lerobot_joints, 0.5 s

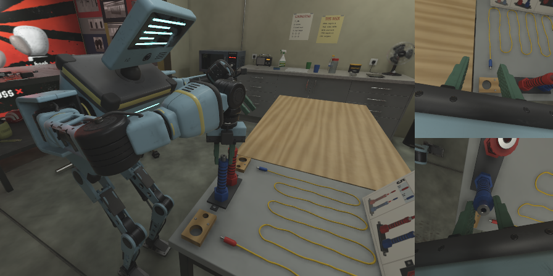R joints 128 17 -82 85 -84 101 -50, 528 -48 160, -1 -1 -100, 87 49 -1, 32. L joints 126 65 -73 135 62 -80 -118, 515 249 235, 76 -9 -65, -14 -99 -2, 50. Torso joints 356. Base. Camera 721 -535 497, -41 80 -45, 89 46 1
{"right_j1.pos": 127.8, "right_j2.pos": 16.6, "right_j3.pos": -82.4, "right_j4.pos": 85.3, "right_j5.pos": -83.6, "right_j6.pos": 100.7, "right_j7.pos": -49.6, "right_grip.pos": 29, "left_j1.pos": 125.8, "left_j2.pos": 65.1, "left_j3.pos": -73.4, "left_j4.pos": 134.6, "left_j5.pos": 62.4, "left_j6.pos": -80.4, "left_j7.pos": -118.2, "left_grip.pos": 46, "t1.pos": 355.7, "forward.pos": 0.0, "left.pos": 0.0, "turn_left.pos": 0.0}

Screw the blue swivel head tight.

{"right_j1.pos": 130.3, "right_j2.pos": 17.1, "right_j3.pos": -85.5, "right_j4.pos": 85.6, "right_j5.pos": -81.1, "right_j6.pos": 97.9, "right_j7.pos": 13.4, "right_grip.pos": 24, "left_j1.pos": 126.1, "left_j2.pos": 65.1, "left_j3.pos": -73.2, "left_j4.pos": 134.5, "left_j5.pos": 62.7, "left_j6.pos": -80.6, "left_j7.pos": -118.3, "left_grip.pos": 46, "t1.pos": 353.5, "forward.pos": 0.1, "left.pos": -0.2, "turn_left.pos": 0.0}
